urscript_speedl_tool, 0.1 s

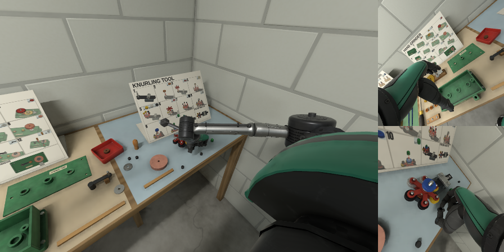R 42 476 452, 0 100 0, 48 0 88, 2, tips 18 34 106, 18 57 108, 6 45 64, -10 42 58, -22 41 52. L -458 267 74, 0 100 0, 61 0 -79, 96, tips 15 12 123, 21 -106 124, 4 -106 125, -13 -107 122, -28 -104 102. Base. Head -38 34. Camera 1369, 3 61 79, 100 -4 0

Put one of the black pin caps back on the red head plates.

speedl(in_tool([0.079, 0.025, -0.151, 0.07, -0.02, 0.18]), a=5) # right
rq_move(255) # right
set_thumb([0.000, 0.000, 0.000]) # right
set_index([0.000, 0.000, 0.000]) # right
set_middle([0.000, 0.000, 0.000]) # right
set_ring([0.000, 0.000, 0.000]) # right
set_little([0.000, 0.000, 0.000]) # right
speedl(in_tool([0.000, 0.000, 0.000, 0.00, 0.00, 0.00]), a=5) # left
rq_move(0) # left
set_thumb([0.000, 0.000, 0.000]) # left
set_index([0.000, 0.000, 0.000]) # left
set_middle([0.000, 0.000, 0.000]) # left
set_ring([0.000, 0.000, 0.000]) # left
set_little([0.000, 0.000, 0.000]) # left
set_base([0.000, 0.000, 0.00])
set_head([0.00, 0.00])
